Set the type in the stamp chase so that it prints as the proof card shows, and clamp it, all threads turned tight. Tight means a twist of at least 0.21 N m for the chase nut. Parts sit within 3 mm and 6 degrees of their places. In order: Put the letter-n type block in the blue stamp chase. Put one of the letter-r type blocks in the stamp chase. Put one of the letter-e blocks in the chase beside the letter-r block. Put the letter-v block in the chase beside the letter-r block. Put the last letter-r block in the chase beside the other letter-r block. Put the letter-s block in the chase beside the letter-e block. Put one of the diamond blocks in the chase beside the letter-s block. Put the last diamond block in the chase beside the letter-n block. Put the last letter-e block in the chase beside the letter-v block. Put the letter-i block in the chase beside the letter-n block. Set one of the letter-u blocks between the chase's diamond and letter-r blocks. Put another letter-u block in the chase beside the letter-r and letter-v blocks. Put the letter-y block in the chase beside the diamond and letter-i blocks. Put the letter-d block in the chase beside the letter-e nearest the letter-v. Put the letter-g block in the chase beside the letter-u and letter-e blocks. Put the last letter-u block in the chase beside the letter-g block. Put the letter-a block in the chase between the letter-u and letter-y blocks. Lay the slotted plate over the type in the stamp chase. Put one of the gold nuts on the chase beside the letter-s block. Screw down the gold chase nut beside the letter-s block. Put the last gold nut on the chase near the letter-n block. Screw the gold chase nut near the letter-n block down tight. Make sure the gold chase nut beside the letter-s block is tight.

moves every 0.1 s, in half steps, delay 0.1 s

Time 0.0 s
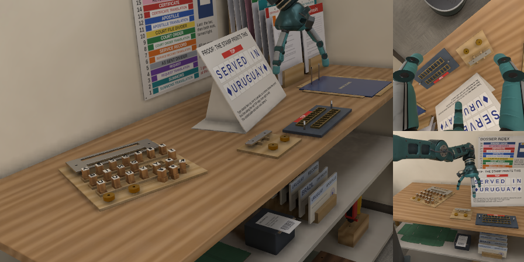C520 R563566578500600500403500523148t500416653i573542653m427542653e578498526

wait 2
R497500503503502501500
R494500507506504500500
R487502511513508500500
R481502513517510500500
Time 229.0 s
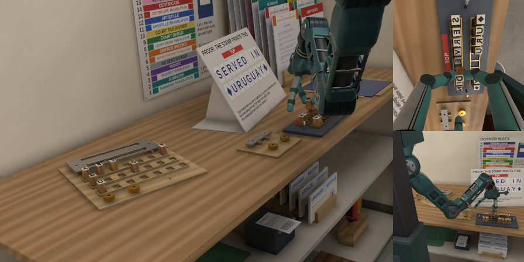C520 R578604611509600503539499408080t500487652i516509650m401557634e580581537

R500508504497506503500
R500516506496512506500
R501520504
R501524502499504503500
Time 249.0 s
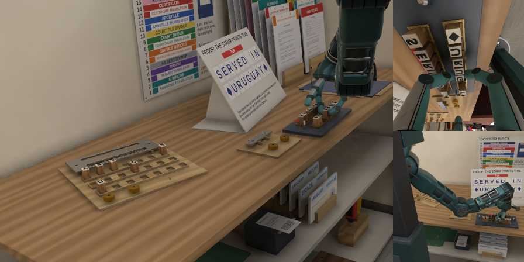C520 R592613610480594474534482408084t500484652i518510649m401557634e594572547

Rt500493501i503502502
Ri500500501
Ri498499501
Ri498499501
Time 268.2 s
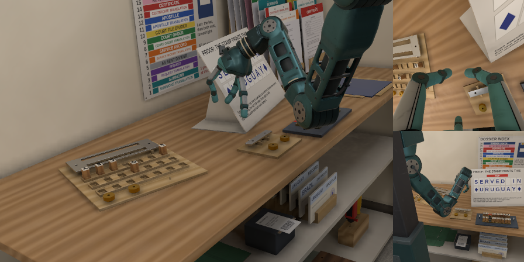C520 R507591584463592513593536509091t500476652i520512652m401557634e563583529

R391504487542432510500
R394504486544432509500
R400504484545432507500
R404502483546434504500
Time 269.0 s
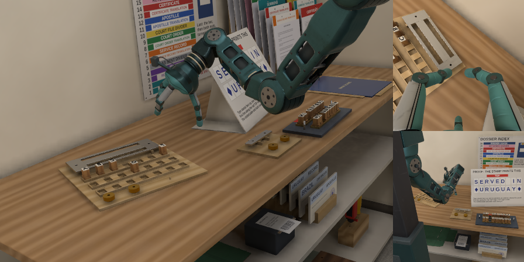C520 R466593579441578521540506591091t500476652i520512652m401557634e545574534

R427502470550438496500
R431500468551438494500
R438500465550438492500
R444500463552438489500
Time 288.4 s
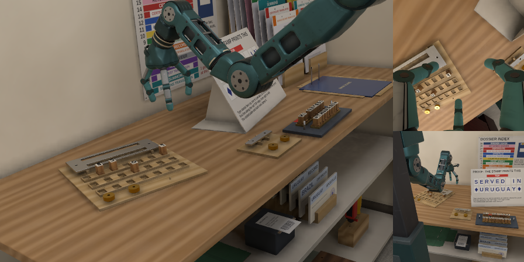C520 R471584577507600505591495459111t500447652i557533652m437537652e528562533

R390494481504492499500
R394498480502492499500
R408502483502494499500
R427508487502496499500
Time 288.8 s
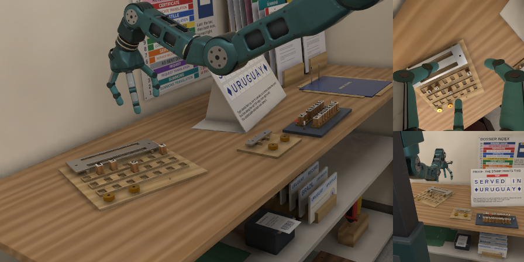C520 R449583573510599506593493464111t500447652i557533652m437537652e515547531

R450514491
R471518496501498502500
R487514500
hold
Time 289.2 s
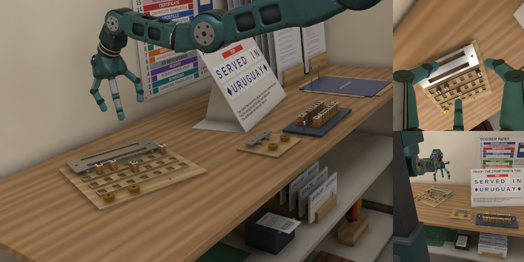C520 R439586571511599507594492466111t500447652i557533652m437537652e508533530

R501502502
hold
hold
hold
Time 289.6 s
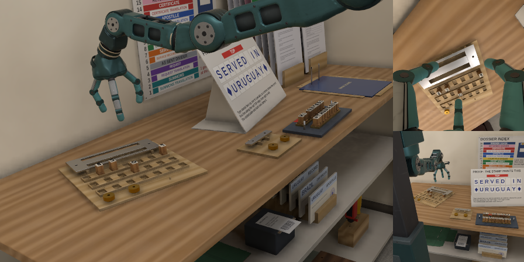C520 R439586571510599507594493466111t500447652i557533652m437537652e508533530

R500504500
R500516500e500518500
R500532500e500536500
R500548500e500548500
R498554501e500548500
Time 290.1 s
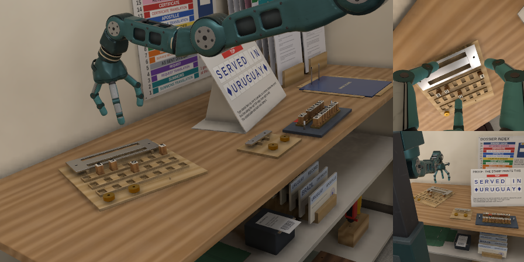C520 R439591571510599507594493466111t500447652i557533652m437537652e508539530

R500556500e500548500
R500552500e500548500
R500546500e500548500
R500536500e500546500
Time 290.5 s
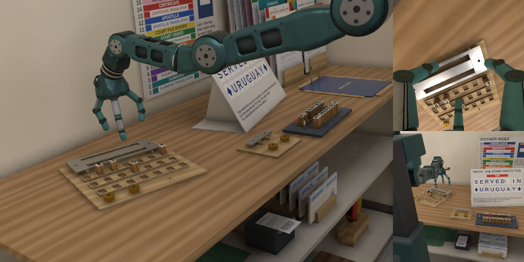C520 R439603571510599507594493466111t500447652i557533652m437537652e508549530

R500520500e500532500
Re500512500
hold
hold
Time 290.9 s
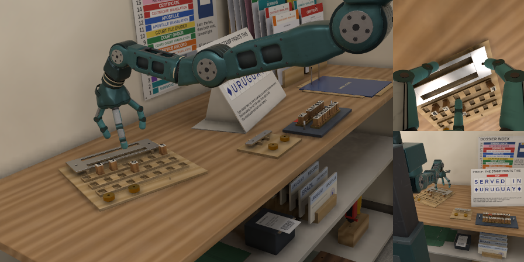C520 R439606572510599507594493466111t500447652i557533652m437537652e508553530

hold
R500504500t500499500
R504516499499502498500
R506530498499504498500
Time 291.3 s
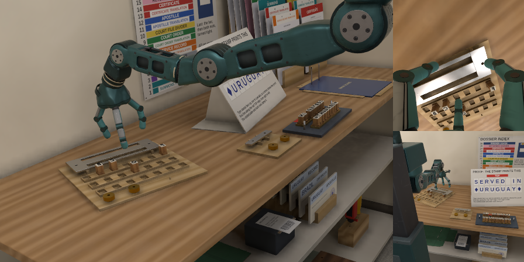C520 R439606571510599507594493466111t500447652i557533652m437537652e508553530

R503538497
R501536497
R500530500
R500524500
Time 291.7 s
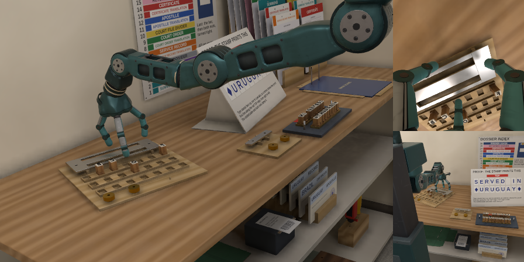C520 R440613571511599507593492465112t500446652i557533652m437537652e508554529

R500514500
R500508500
hold
hold
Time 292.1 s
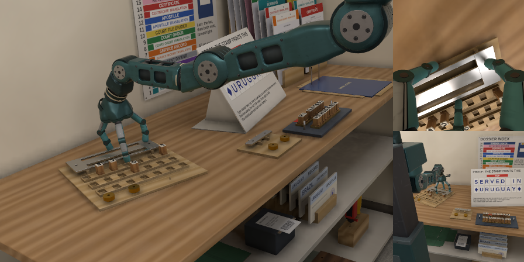C520 R440616571511599507593492465112t500446652i557533652m437537652e508554529

Rt500505500m508495500
Rt500518500i500500501m510494501
Rt500518500i499500501m510494501
Rt500519499m510494500
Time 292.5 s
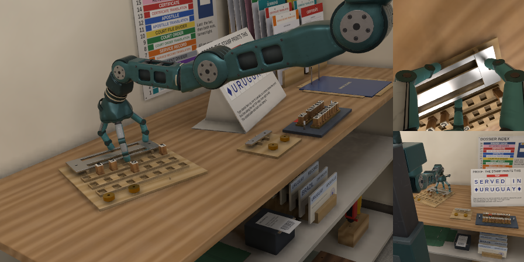C520 R440616571511599507593492465103t500454653i557533652m442533652e508554529

Rt500523496i498499501m513493501
Rt500524495i497498501
Rt500524493i496498500m514492501
Rt500525492
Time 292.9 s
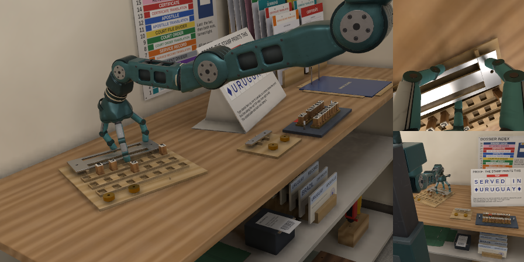C520 R440616571511599508593493465101t500461654i557533653m438536652e508554529

Rt500524492i495497499
R500502500
hold
hold
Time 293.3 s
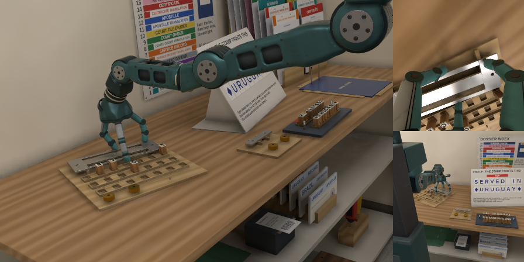C520 R440617571511599508593492465099t500466653i555532652m435537651e508554529

R500498500
R500494500
R500488500t500498500i503502501
R500482500t500495500
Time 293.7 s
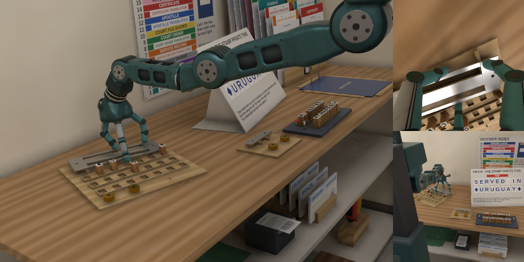C520 R440616571511599507593492465097t500468652i553531652m434538650e508554529

R500480500t500493500i505503501
R500486500500500500500t500502498i505503501
R500492500t500512497
Rt500522495i499500500
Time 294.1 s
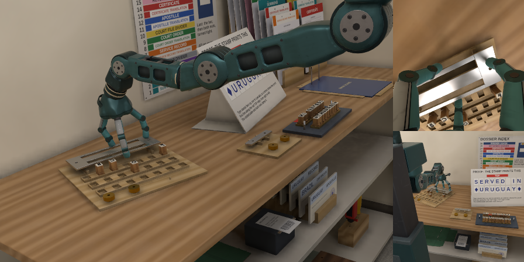C520 R440614571511599507593492465105t500455653i560535653m442533652e508554529

hold
hold
R500496500t500515496i496498499
R500490500498500501500t500513497i496498499m519489502e501488502
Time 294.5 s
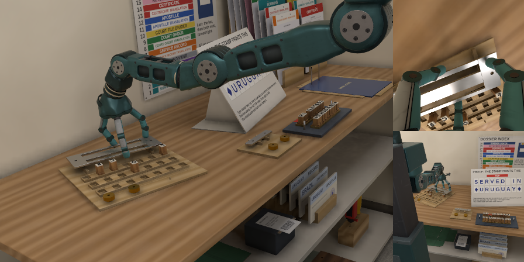C520 R440613571511599507593492465102t500463653i559534653m437536651e508554529

R500476500i496498499e501476502
R500462500t500512497i497498499e500464500
R500450500m520490502e500460500
R500450500i501501500m520490502e500460500
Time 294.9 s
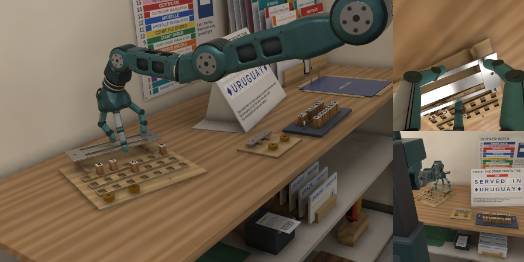C520 R440608571511599507593492465099t500463653i554531652m437537651e508550529

R500458500e500464500
R502464499e500466500
R502462499e502464499
R500456500e500458500
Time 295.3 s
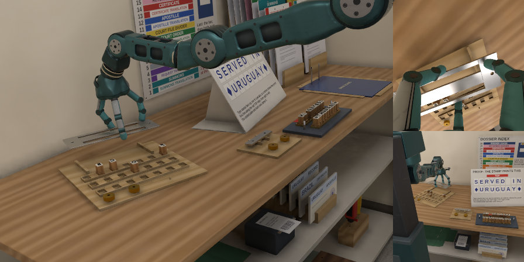C520 R440598571511599507593492465100t500463653i555532652m437536651e508540529

R500458500e500460500
R500460500e500462500
R502464499e500464500
R500460500e500460500
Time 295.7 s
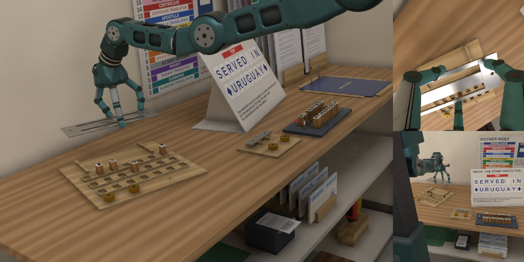C520 R440591571511599507593492465100t500463653i555532652m437536651e508534529

R500460500e500460500
R500464500e500462500
R502476499e500466500
hold
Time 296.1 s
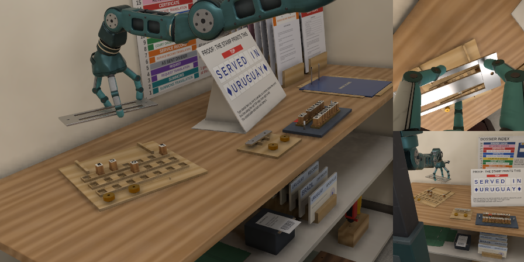C520 R440583571511599507593492465100t500463653i555532652m437536651e508524529

hold
hold
R498496501
hold
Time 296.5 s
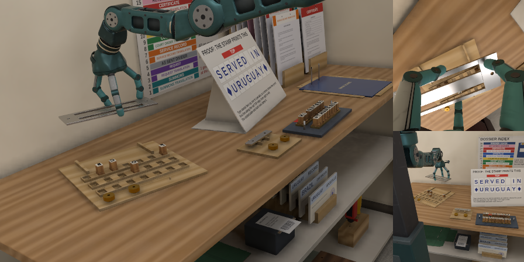C520 R440583571511599507593492465100t500463653i555532652m437536651e508524529

R504494500
R514486503
R531482510
R558486519500498500500
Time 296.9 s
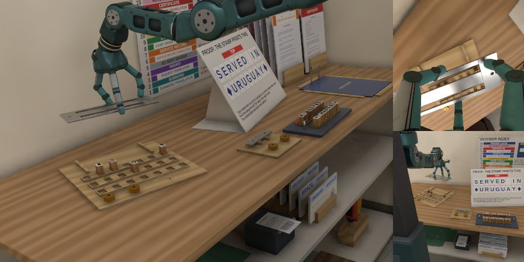C520 R442581572511599507593492465100t500463653i555532652m437536651e509526529

R579494522500496500500
R589502522500496500500
R592506519498496501500
R594508516497496499500
